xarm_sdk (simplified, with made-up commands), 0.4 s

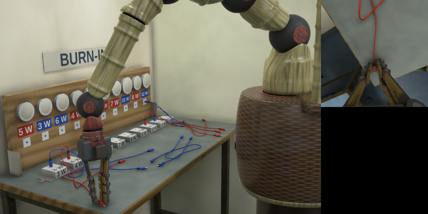R 612 296 806, -6 7 -100, -71 -70 -1, 19. Base. Camera 238 1284 1309, 17 -96 -22, -98 -17 -3
arm.set_servo_cartesian([612.0, 295.8, 805.9, -179.5, 5.3, -45.4])
arm.set_gripper_position(122)
base.move(0.0, 0.0, 0.0)

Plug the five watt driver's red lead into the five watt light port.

arm.set_servo_cartesian([611.0, 295.3, 799.1, -179.6, 5.3, -45.4])
arm.set_gripper_position(0)
base.move(0.1, -0.1, 0.0)
